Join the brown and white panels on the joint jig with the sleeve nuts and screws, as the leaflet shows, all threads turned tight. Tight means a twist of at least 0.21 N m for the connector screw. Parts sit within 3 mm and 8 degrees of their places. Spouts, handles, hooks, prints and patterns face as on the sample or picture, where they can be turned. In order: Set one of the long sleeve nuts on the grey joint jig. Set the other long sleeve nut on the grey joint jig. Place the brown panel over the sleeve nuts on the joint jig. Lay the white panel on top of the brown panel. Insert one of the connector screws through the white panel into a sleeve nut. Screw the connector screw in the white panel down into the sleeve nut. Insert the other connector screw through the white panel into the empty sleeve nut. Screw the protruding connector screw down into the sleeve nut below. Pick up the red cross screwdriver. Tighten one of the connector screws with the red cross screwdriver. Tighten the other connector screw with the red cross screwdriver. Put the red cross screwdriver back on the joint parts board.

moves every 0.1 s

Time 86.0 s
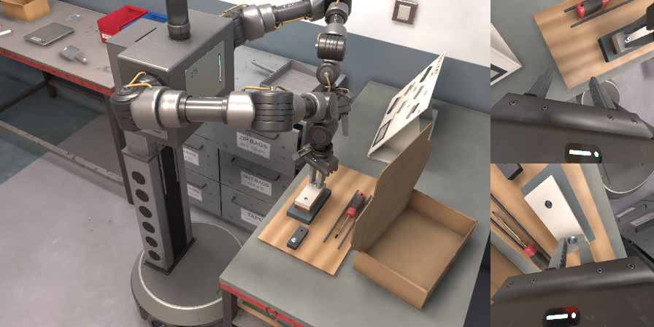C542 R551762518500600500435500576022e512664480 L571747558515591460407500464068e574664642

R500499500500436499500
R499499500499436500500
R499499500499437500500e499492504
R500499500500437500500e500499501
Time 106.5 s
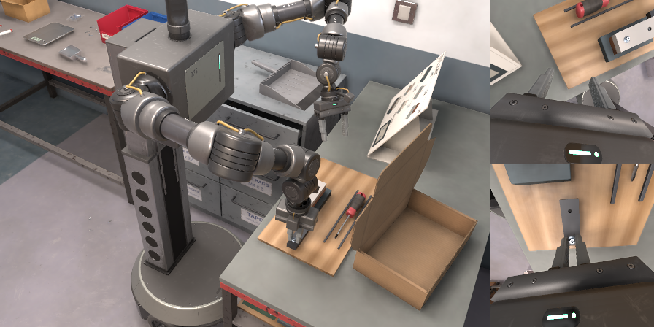C542 R531771470500600500592500460013e490667441 L570747558515591460407500464068e574664642

hold
R500500500
hold
hold
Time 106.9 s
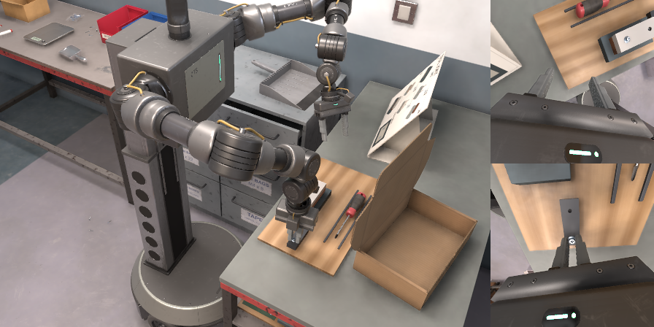C542 R531771470500600500592500460013e490666442 L571747558515591460407500464068e574664642

hold
R500500500500500500495
hold
hold
hold
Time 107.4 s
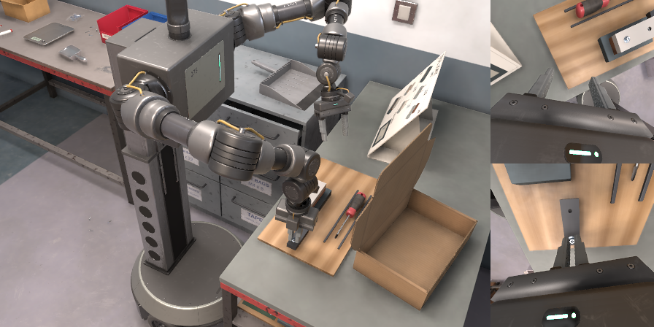C542 R531771470500600500592500460010e490666442 L571747558515591460407500464068e574664642

hold
hold
R500500500500499500497
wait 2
R500495500
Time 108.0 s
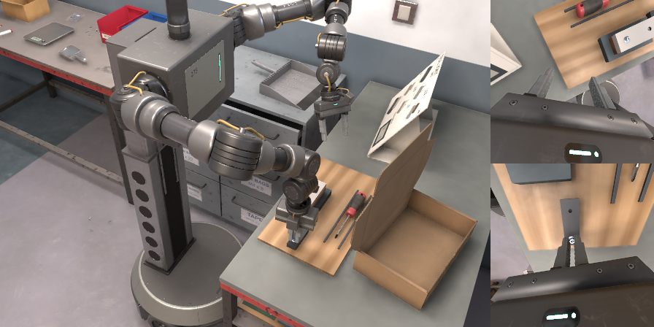C542 R531771470500600500592500461009e490666442 L571747558515591460407500464068e574664642

R500488500
R500481500500497500500
R499477500500493500500
R499475500500487500500
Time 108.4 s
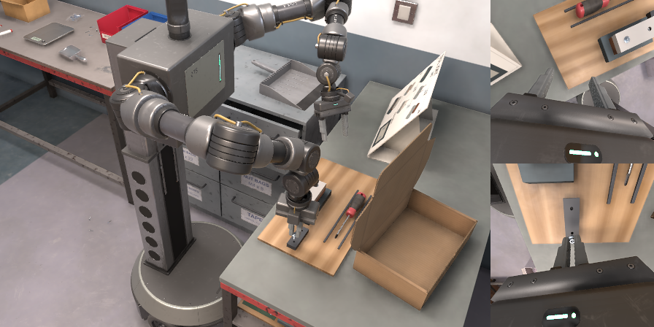C542 R531766470500600500593500464009e489661441 L571747558515591460407500464068e574664642

R500475500500483500500
R500476501500480501500
R501477502500479500500
R503482508500479500500
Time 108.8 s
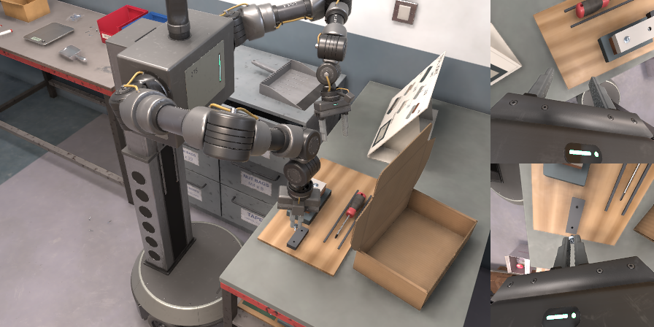C542 R531755470500600500600500491009e487654442 L571747558515591460407500464068e574664642

R505488514500480500500
R506495521500480501500
R508498523500480500500
R508500525500479500500
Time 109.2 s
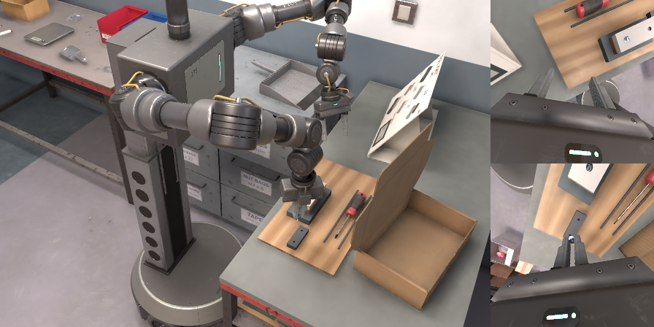C542 R534753478500600500598500518009e490651447 L571747558515591460407500464068e574664642

R508499525500479500500
R508499524500479500500
R508499524500480500500
R508500524500480500500
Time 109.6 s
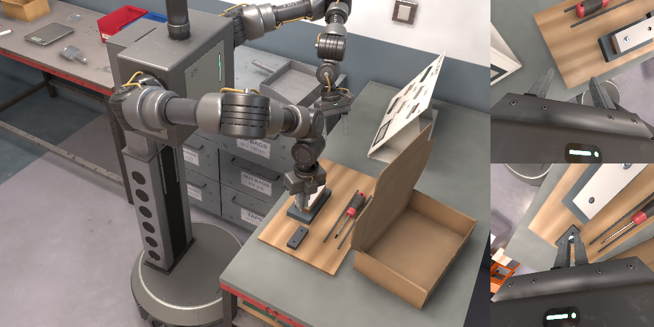C542 R537753487500600500590501544009e495650454 L571747558515591460407500464068e574664642

R508500525500480500500e512495522
R508500525500479500500
R507500524500479500500
R507499524500480500500
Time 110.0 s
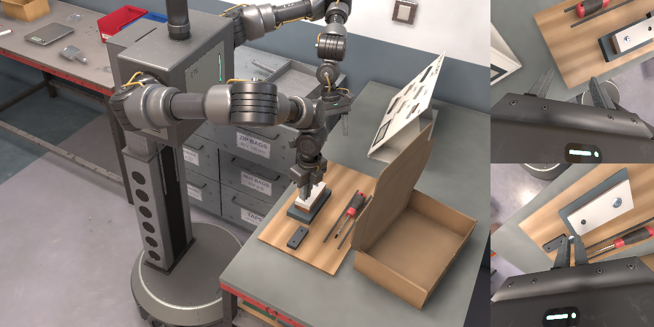C542 R540753496499600500575501567009e500648463 L571747558515591460407500464068e574664642

R507500522500482499500
R506503518500485499500
R504507513500489500500
R502509507500494500500
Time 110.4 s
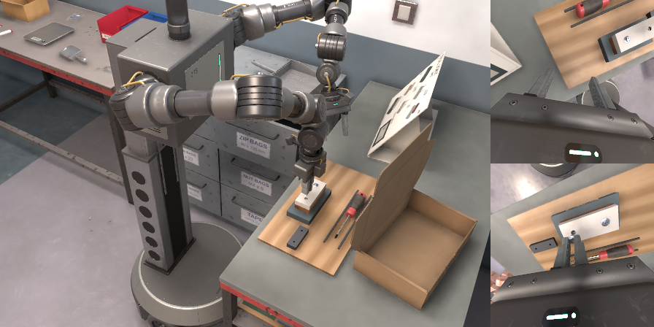C542 R542755503500600499561501579009e503649469 L571747558515591460407500464068e574664642

R501509502
R500507500
hold
R500501500
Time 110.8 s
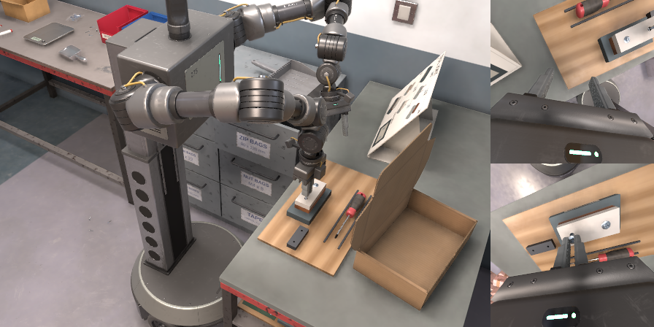C542 R542757503500600499560500580009e504651470 L571747558515591460407500464068e574664642

R500501500
hold
hold
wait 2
R499501500
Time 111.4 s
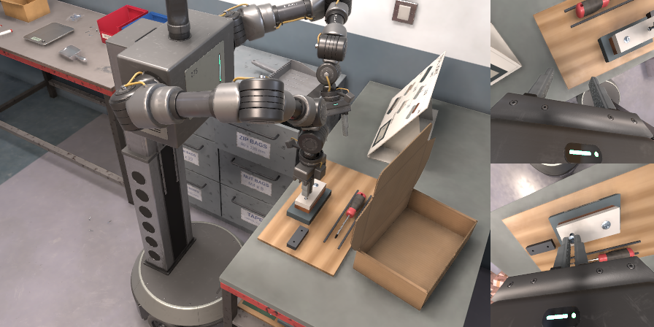C542 R542757503500600499561500580009e504651470 L571747558515591460407500464068e574664642

R499502499
R499504499
R500505499
R500506500
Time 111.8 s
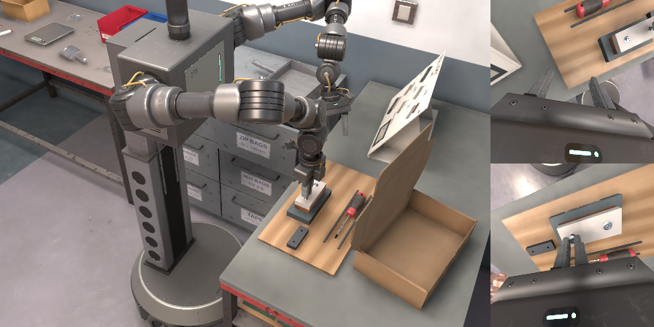C542 R542758503500600499561500580009e505652469 L571747558515591460407500464068e574664642

R500506500
R499506500
R500505500
R500505500
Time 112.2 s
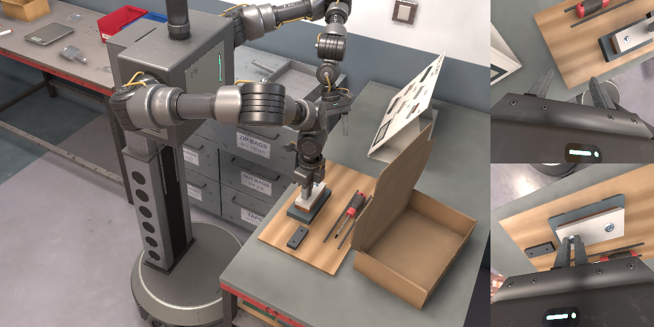C542 R542761503500600499561500580009e505653469 L571747558515591460407500464068e574664642

R500505500
R500500500
hold
hold
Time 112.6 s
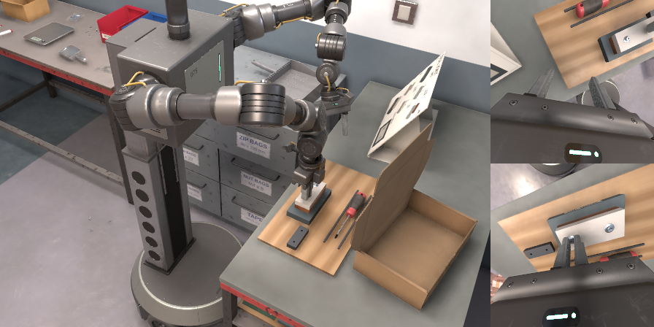C542 R542761503500600499561500580009e505654470 L571747558515591460407500464068e574664642

hold
hold
hold
R499500499500522500500
R499500499500544500500
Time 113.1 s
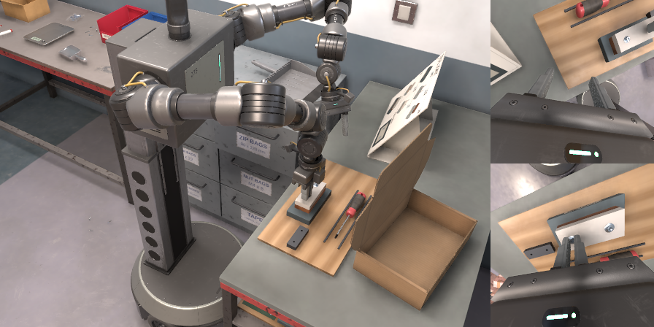C542 R542761503500600499566500575009e505654469 L571747558515591460407500464068e574664642

R499500499500559500500
R500500499500561500500
R500500499500561500500
R499500499500561500500
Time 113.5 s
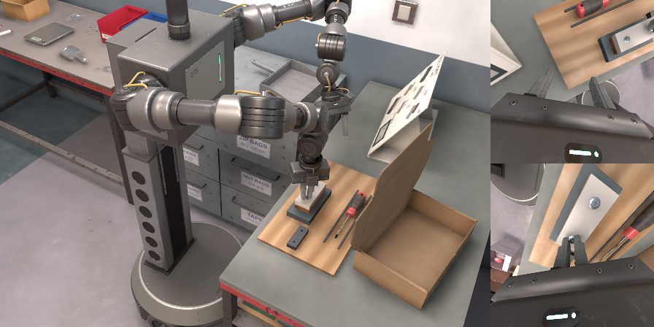C542 R542761503500600500600500507009e505660466 L571747558515591460407500464068e574664642

R499500500500561500500
R499500500500561500500
R499500500500561500500e500511496
R499500500500560499500
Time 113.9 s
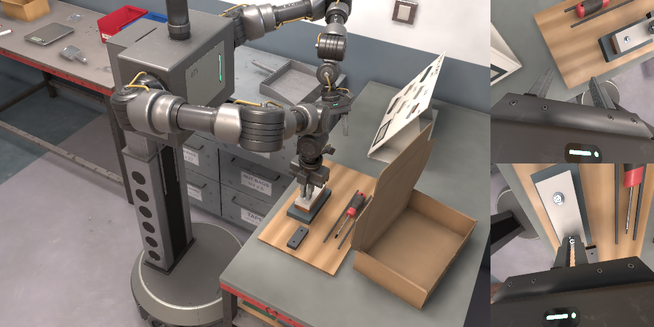C542 R542761503500600500575500434009e505665463 L571747558515591460407500464068e574664642

R500500500500561499500
R500500500500561500500e500506498
R500500500500562500500e501500502
R500500500500561500500
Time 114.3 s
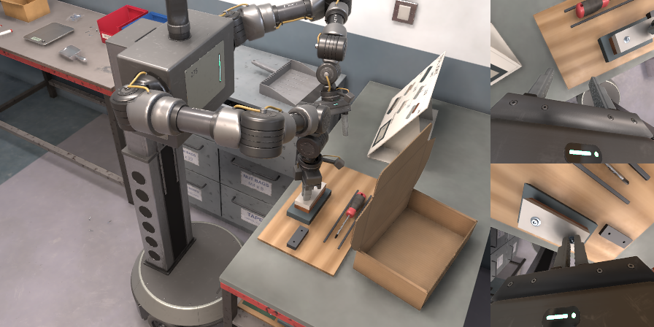C542 R542761503500600500506500400009e505667462 L571747558515591460407500464068e574664642

R500500500500561500500e500499500
R500500500500561500500
R500500500500561500500e500496501
R500500500500561500500
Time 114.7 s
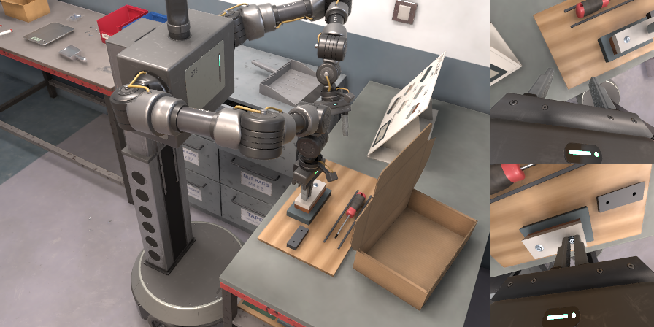C542 R542761503500600500433500426009e505668462 L571747558515591460407500464068e574664642

R500500500499561500500e500499500
R500500500499561500500e500499500
R500500500499561500500
R500500500500561499500e500498501
